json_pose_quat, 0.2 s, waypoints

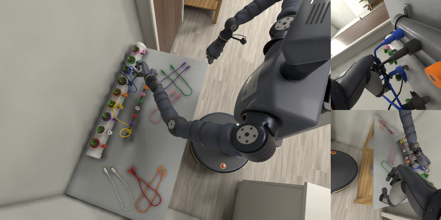R 309 -280 140, 0 0 -100, 34 94 0, 12, tips 18 28 107, 18 66 108, 6 44 74, -10 41 66, -21 39 60. L 741 -38 138, 98 13 -18, -13 99 0, 7, tips 18 -31 107, 18 -63 108, 6 -44 74, -10 -40 66, -22 -39 59. Base. Camera 251 413 1106, 19 -28 -94, -90 -42 -5
{"right": {"position": [0.309, -0.280, 0.140], "rotation": [0.001, 0.175, 0.985, -0.001], "gripper": 0.012, "thumb": [0.018, 0.028, 0.107], "index": [0.018, 0.066, 0.108], "middle": [0.006, 0.044, 0.074], "ring": [-0.010, 0.041, 0.066], "little": [-0.021, 0.039, 0.060]}, "left": {"position": [0.741, -0.038, 0.138], "rotation": [0.640, -0.051, 0.765, 0.044], "gripper": 0.007, "thumb": [0.018, -0.031, 0.107], "index": [0.018, -0.063, 0.108], "middle": [0.006, -0.044, 0.074], "ring": [-0.010, -0.040, 0.066], "little": [-0.022, -0.039, 0.059]}, "base": [0.000, 0.000, 0.000]}

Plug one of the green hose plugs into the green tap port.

{"right": {"position": [0.308, -0.279, 0.140], "gripper": 0.011}, "left": {"position": [0.717, -0.040, 0.153], "rotation": [0.629, -0.038, 0.776, 0.029], "gripper": 0.006, "thumb": [0.018, -0.032, 0.107], "index": [0.018, -0.062, 0.108], "middle": [0.006, -0.044, 0.075], "little": [-0.021, -0.039, 0.059]}}
